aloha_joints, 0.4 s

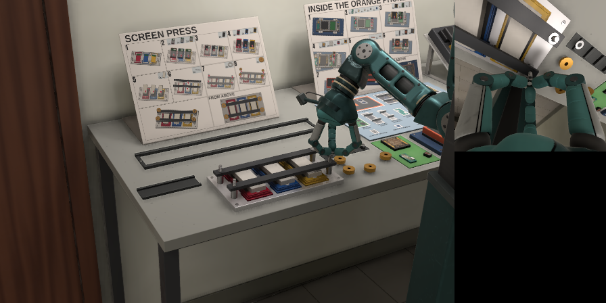R joints -29 -11 122 39 -98 113, 258 177 927, 0 0 -100, 28 -96 0, 10, tips 0 -14 136, 11 6 136, -11 6 136. Torso joints 802. Base. Camera -949 647 1596, 87 -16 -46, -17 -98 1
[-0.504, -0.195, 2.137, 0.688, -1.716, 1.971, 0.06, 0.000, -0.014, 0.136, 0.011, 0.006, 0.136, -0.011, 0.006, 0.136, 0.802, 0.000, 0.000, 0.000]

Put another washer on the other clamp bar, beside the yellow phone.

[-0.507, -0.186, 2.093, 0.684, -1.687, 1.950, 0.00, 0.000, -0.012, 0.135, 0.008, 0.006, 0.134, -0.009, 0.004, 0.134, 0.802, 0.000, 0.000, 0.000]
